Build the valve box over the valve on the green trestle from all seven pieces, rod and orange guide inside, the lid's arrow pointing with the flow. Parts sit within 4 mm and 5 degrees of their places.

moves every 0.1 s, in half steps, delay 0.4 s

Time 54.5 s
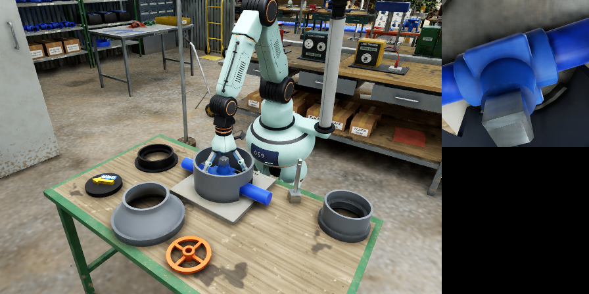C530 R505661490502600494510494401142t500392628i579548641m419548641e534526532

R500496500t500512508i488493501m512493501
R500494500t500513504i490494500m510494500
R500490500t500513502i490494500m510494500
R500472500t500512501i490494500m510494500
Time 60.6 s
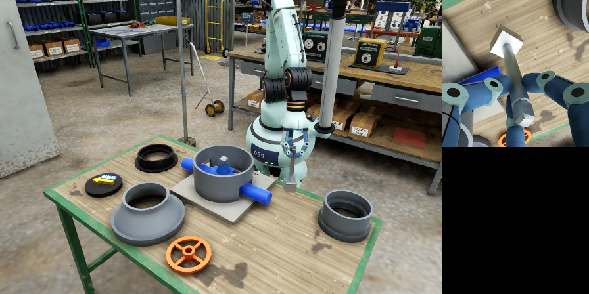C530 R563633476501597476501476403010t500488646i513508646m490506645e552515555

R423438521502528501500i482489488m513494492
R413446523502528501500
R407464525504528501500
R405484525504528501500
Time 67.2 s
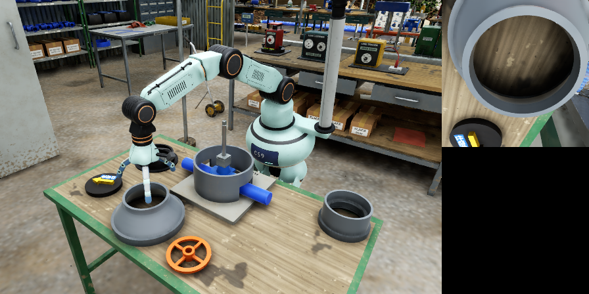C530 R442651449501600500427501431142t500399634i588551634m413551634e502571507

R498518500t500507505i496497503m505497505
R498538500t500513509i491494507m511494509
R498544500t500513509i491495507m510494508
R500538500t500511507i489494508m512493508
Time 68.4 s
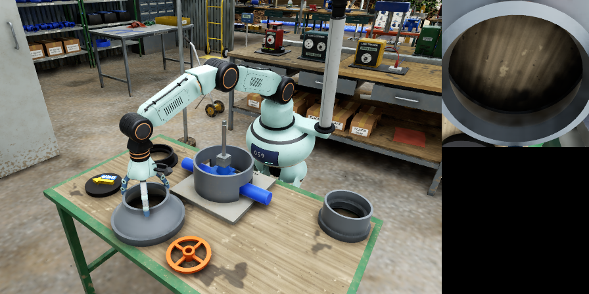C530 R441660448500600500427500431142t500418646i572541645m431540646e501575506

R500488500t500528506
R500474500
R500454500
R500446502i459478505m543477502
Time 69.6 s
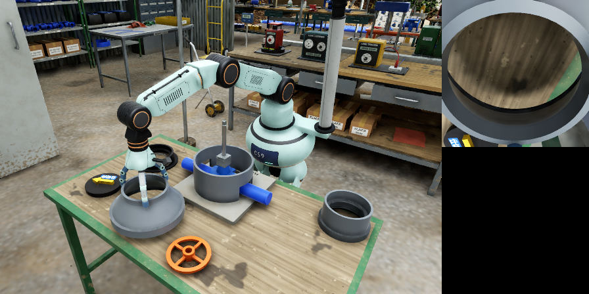C530 R441651448500600500427500431142t500418645i570539646m433537647e502572507

R549410496
R550406496
R550402496
R550402496
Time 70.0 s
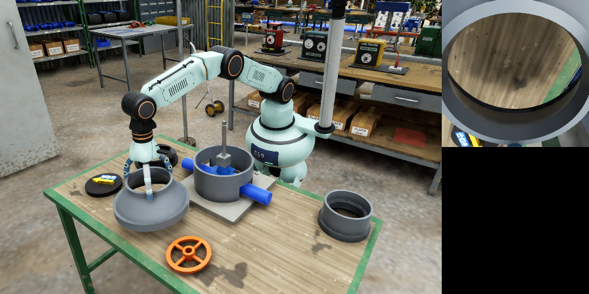C530 R446642447500600500427500431142t500418645i570539646m433537647e505565508

R551406498
R554404501
R554408510
R556408517
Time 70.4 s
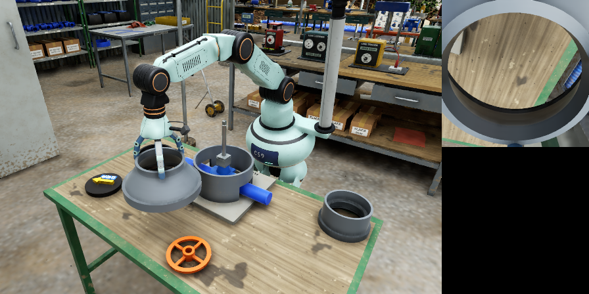C530 R457622446500600500427500431142t500418645i570539646m433537647e513553511

R558412527
R558418535
R559424548
R560432560
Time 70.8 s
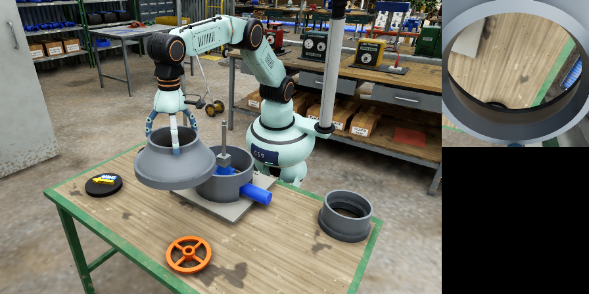C530 R468602447500600500427500431142t500418645i570539646m434537647e521543515

R558444568
R556454577
R552470586
R550488589
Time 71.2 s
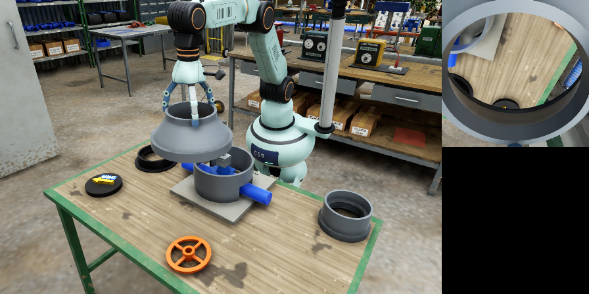C530 R481586456500600500427499431142t500418645i570539646m434537647e531531525

R547516585
R540542573
R532566556
R525582543
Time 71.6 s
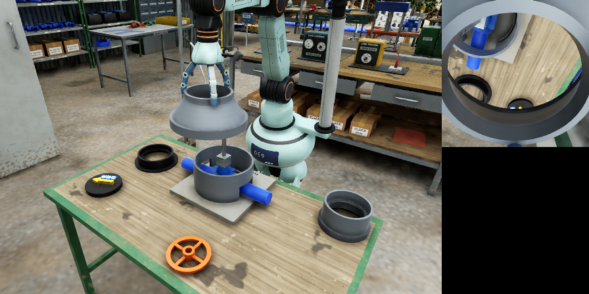C530 R493578473500600500427499431142t500418645i570539646m433537647e543520542

R518594531
R511596520
R507596513502498500500
R504594509
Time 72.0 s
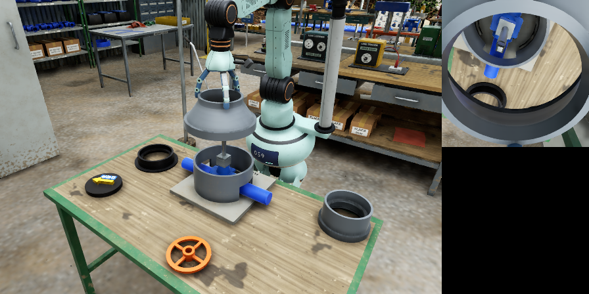C530 R502593489500600500427500431142t500418645i570539646m433537647e554515558

R503576505
R500552502
R500526502
R500504500
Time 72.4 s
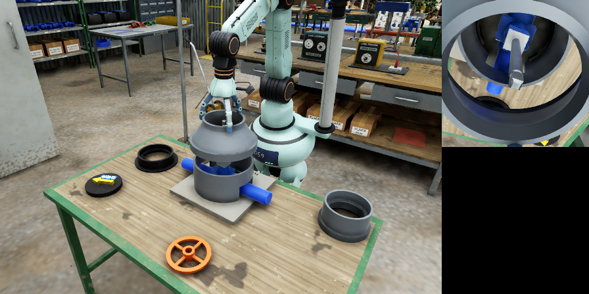C530 R504613492500600501428501431142t500418645i570539646m433537647e553515556

hold
hold
hold
hold
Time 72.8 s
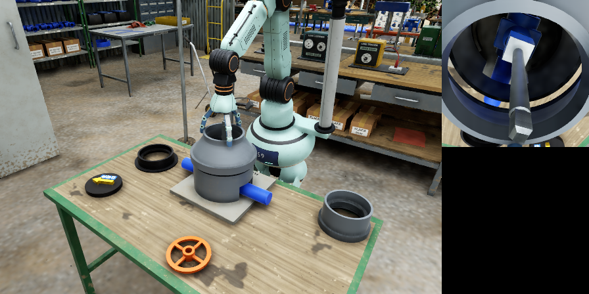C530 R504623492500600501428501431142t500418645i570539646m433537647e550516552

R501500498
R501506496500500498500i458479505m542476502
R501508498
R500510500
R500514500
R500518500
R500518500
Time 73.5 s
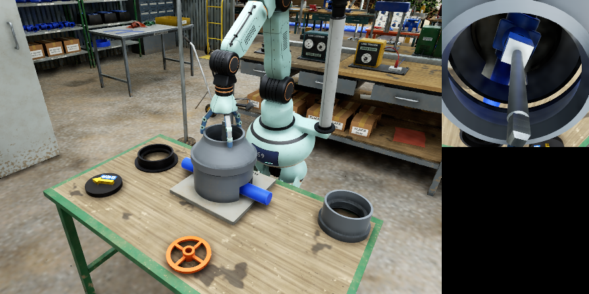C530 R504624492501600501428501431142t500418645i570539646m433537647e549516551

R500518500
R500510500
hold
hold
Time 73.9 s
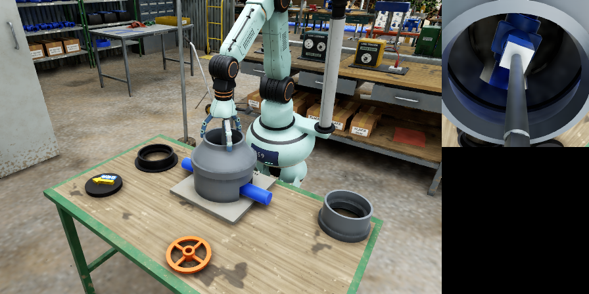C530 R504629492501600501428501431142t500418645i570540646m433537647e548517549

R502506501t500514504i480489505m522489504
R502508501t500501500i500500501m500500501
R500506500t500498500i502501500m498501500
R500498500t500496499i503502499m497501500
R500474500t500491496i507504496m492505496
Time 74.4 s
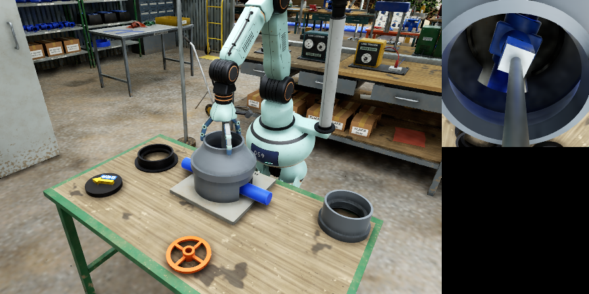C530 R504631492500600500428501431142t500418645i570540646m433537647e547517548

R502446500498500500500t500480486i518511486m480513486
R513422493493500506500t500485489i515509489m483511488
R525408484486500510500t500492493i509505492m489507491
R541420474479500513500m497502497
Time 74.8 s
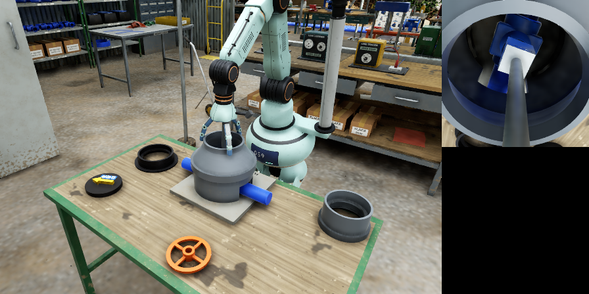C530 R504631492501600501428501431142t500415645i573542645m430539646e547517548

R555438464471500515500
R562460458466500514500
R567476455464498513500
R573490452463498509500t500500501
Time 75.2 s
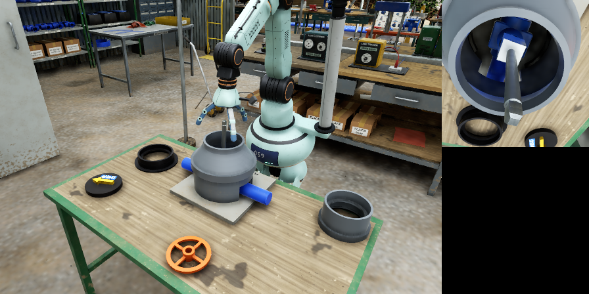C530 R507616490497600495428494431142t500398633i588550635m413550635e554515557

R579498446462496505500
R583508443465496500500
R589516441470496497500
R594526444479494491500
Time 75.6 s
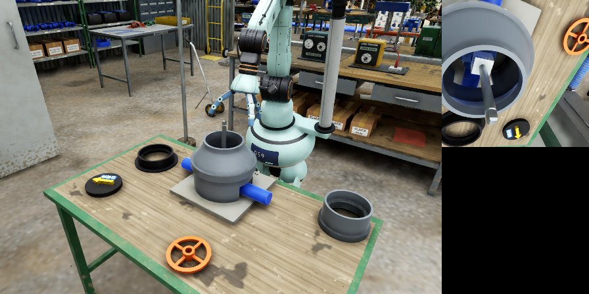C530 R520606480485595472430470435142t500399633i587550634m412550634e560513573

R594534448487494487500
R592544455495494487500
R591550459499494486500
R590558462504494485500
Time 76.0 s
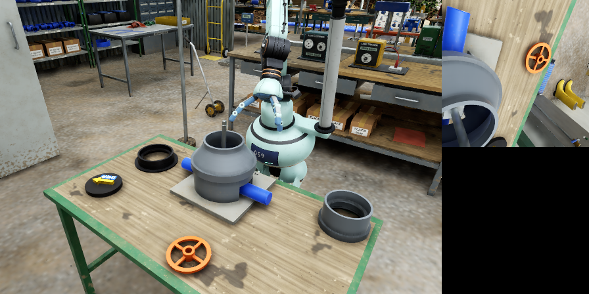C530 R538606467484584449432453444142t500399634i587550634m412550634e555514577

R584562465513494487500
R583564468524496488500
R582566472533496490500
R577564477537496493500
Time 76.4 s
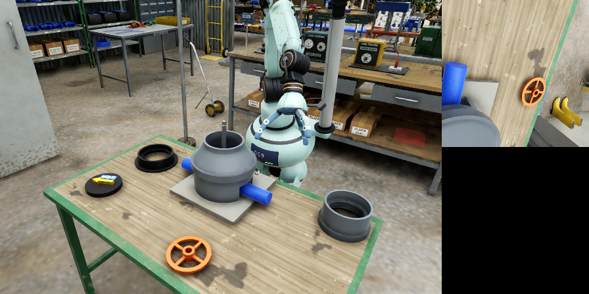C530 R558615457493582444430456444142t500399634i587550634m412550634e551514564

R569560479536498495500
R565558480537498499500
R565558480538498503500
R569560479534498504500
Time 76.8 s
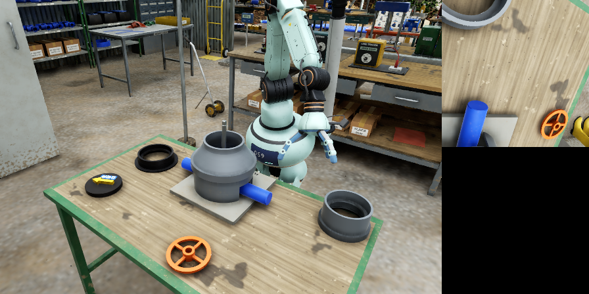C530 R579630450503592461429475435142t500399634i587550634m412550634e556519537

R573562478528500506500
R563556481517500504500
R548542486
R525522494500500500500
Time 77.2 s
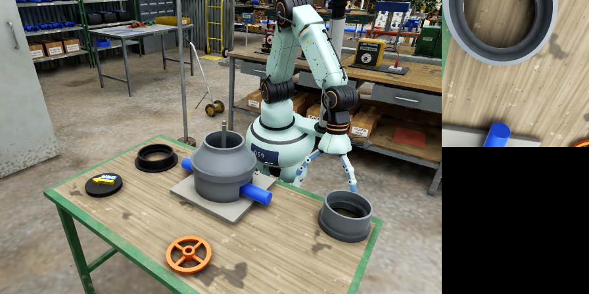C530 R592642447503599486429492430142t500399634i587550634m412550634e563527520

hold
hold
hold
R498522500500500498500t500514510i489494509m510495508
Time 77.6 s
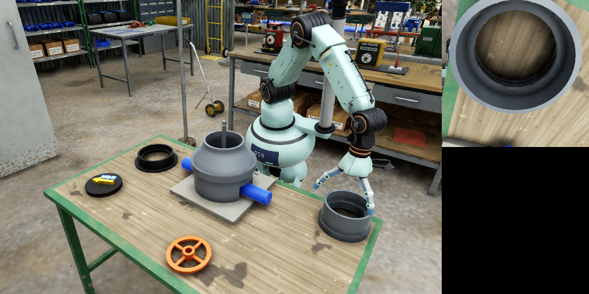C530 R605654443500600500430500429142t500399634i587550634m412550634e574539506

R498544500
R498550500t500514509i489494508m509495507
R500544500t500512505i489494507m513493507
R500524500t500509503i490494504m512493505
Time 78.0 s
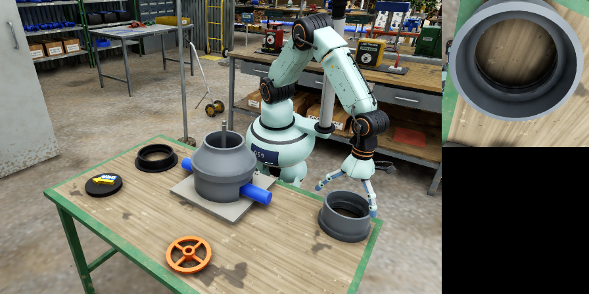C530 R606655443500600500430500429142t500399634i587550634m412550635e574540505

R500508500t500507502i491495503m510494504
Rt500498499i502502499m509495502
Rt500503501i483490506m516491505
Rt500516504i466480507m531482506
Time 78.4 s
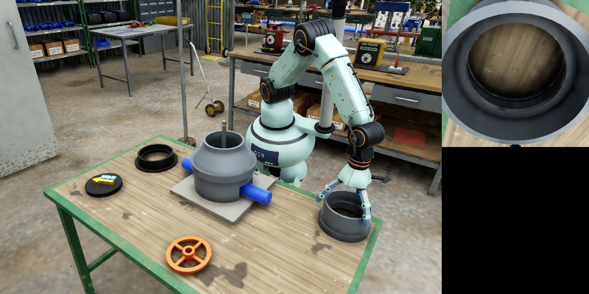C530 R606664443500600500430500429142t500415645i575543643m423544643e576544501

Rt500529506i451472505m542475504
Ri455474504m542477503
R500498500
R500488500i457474504
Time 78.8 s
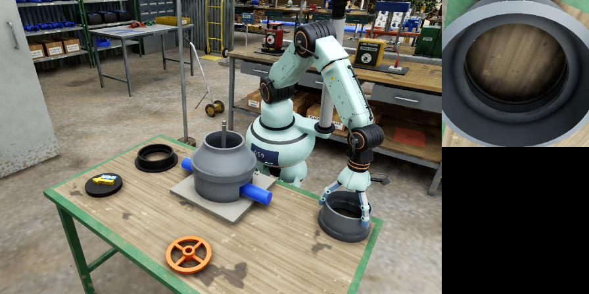C530 R606665443500600500430500429142t500417645i573542645m432539646e576544501

R500474500t500528505
R500458500
R500448500
R500464500i458473504
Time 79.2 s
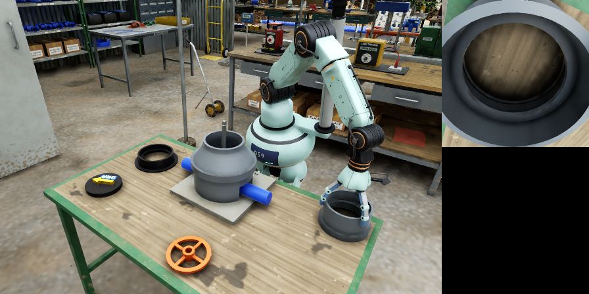C530 R606665443500600500430500429142t500418645i569539646m432537647e576544501

hold
hold
hold
R489482507i458472504m540477503
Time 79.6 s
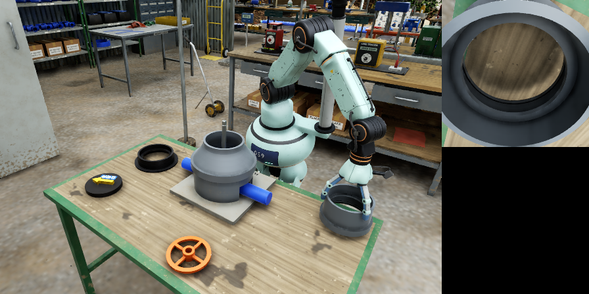C530 R606657443500600500430500429142t500418645i569539646m433538647e574540505

R476462512
R459440518
R448426525
R443414528
